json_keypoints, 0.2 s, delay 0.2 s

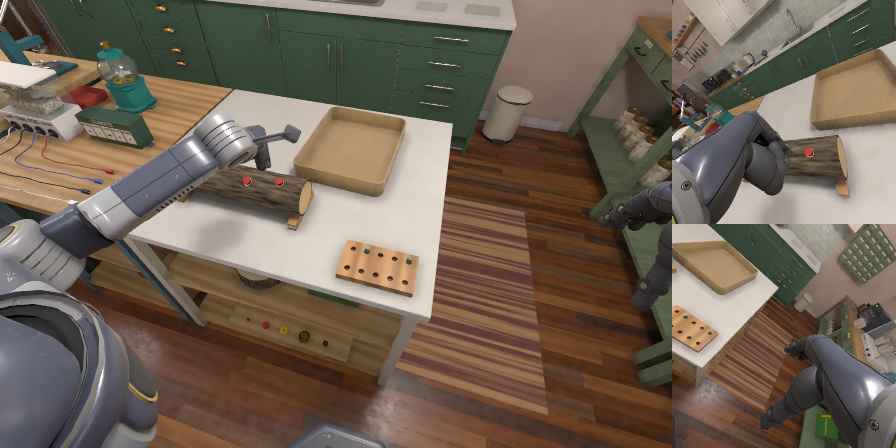R 402 -258 365, 0 0 -100, 100 0 0, 96, tips 15 -12 123, 21 106 124, 4 106 125, -13 107 122, -28 104 102. L 603 329 220, 25 -1 -97, -88 -42 -23, 0, tips 21 -44 80, 18 -48 125, 6 -44 75, -10 -41 66, -22 -38 60. Camera 108 21 670, 62 18 -77, 27 -96 0
{"right": {"points": [402.1, -258.1, 484.7, 343.8, -258.2, 364.9, 459.8, -258.2, 364.6], "thumb": [14.9, -12.0, 123.1], "index": [21.1, 105.7, 124.2], "middle": [3.9, 106.3, 125.3], "ring": [-12.5, 106.7, 121.6], "little": [-28.2, 104.4, 102.2]}, "left": {"points": [572.5, 329.6, 335.7, 594.0, 324.7, 217.3, 611.6, 333.1, 221.8], "thumb": [21.3, -44.2, 80.2], "index": [17.5, -48.0, 124.6], "middle": [5.9, -43.6, 74.5], "ring": [-10.2, -40.5, 66.3], "little": [-22.0, -38.4, 60.0]}}

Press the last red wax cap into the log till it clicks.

{"right": {"points": [401.9, -258.1, 484.5, 343.8, -258.2, 364.6, 459.8, -258.2, 364.4]}, "left": {"points": [528.4, 318.6, 368.3, 549.0, 313.6, 249.8, 566.6, 322.0, 254.2], "thumb": [21.2, -44.3, 80.1], "index": [17.6, -48.3, 124.6], "middle": [5.8, -44.2, 75.0], "ring": [-10.2, -40.3, 66.6], "little": [-21.8, -38.4, 59.9]}}
